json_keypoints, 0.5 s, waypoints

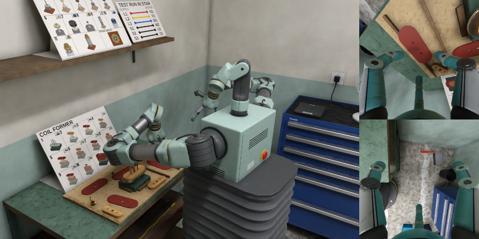R 431 -357 205, 39 -14 -91, -28 -96 2, 142, tips 0 -82 147, 71 41 147, -71 41 147. L 476 -11 108, 15 -20 -97, -7 98 -21, 73, tips 0 45 146, 39 -22 146, -38 -22 146. Camera -520 998 878, 59 -71 -39, -76 -65 1
{"right": {"points": [384.0, -340.6, 314.0, 453.6, -279.2, 202.8, 408.0, -434.8, 206.6], "thumb": [0.0, -81.9, 146.6], "index": [70.8, 40.8, 146.7], "middle": [-70.8, 40.8, 146.7]}, "left": {"points": [458.4, 13.0, 224.6, 472.8, 34.8, 98.5, 479.2, -56.4, 118.1], "thumb": [0.0, 44.9, 146.2], "index": [38.9, -22.2, 146.1], "middle": [-38.5, -22.4, 146.5]}}

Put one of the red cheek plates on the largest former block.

{"right": {"points": [383.6, -340.3, 314.4, 453.1, -278.9, 203.2, 407.6, -434.4, 207.0], "thumb": [0.0, -81.8, 146.7], "index": [70.7, 40.8, 146.8], "middle": [-70.7, 40.8, 146.8]}, "left": {"points": [476.2, -21.5, 155.6, 473.5, 2.5, 28.8, 487.1, -89.9, 46.7], "thumb": [0.0, 45.5, 146.2], "index": [39.6, -22.5, 146.1], "middle": [-39.2, -23.0, 146.5]}}
